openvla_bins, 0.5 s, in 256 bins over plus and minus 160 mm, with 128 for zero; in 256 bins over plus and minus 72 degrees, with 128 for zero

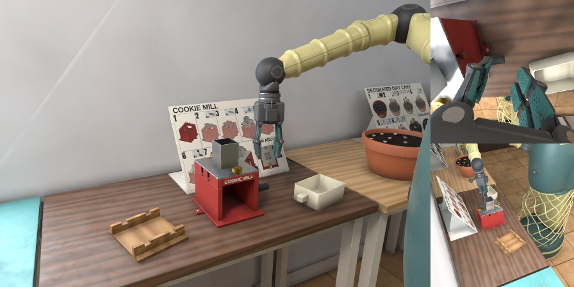R 158 22 956, -1 98 19, 100 0 3, 44. Base. Camera 469, -1 -95 -30

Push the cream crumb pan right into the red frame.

149 141 113 122 74 107 99 128 128 128
